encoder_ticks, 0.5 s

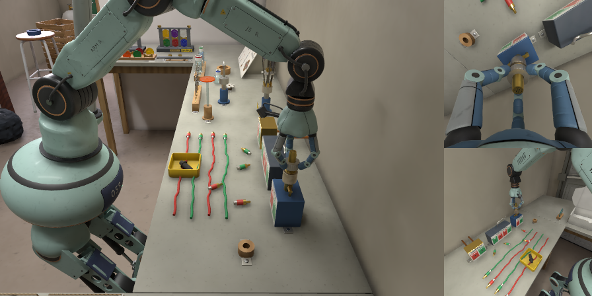R joints 7 32 77 1 62 -43, 562 -70 178, 0 0 -100, 81 58 0, 31, tips 0 -23 146, 21 11 146, -20 12 146. Torso joints 241. Camera 459 -748 618, -9 85 -52, 99 11 0
2127,2416,2919,2061,2753,1559,31,0,-23,146,21,11,146,-20,12,146,241

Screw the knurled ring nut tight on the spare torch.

2129,2420,2912,2063,2758,2269,16,0,-9,140,1,2,136,-3,0,137,241
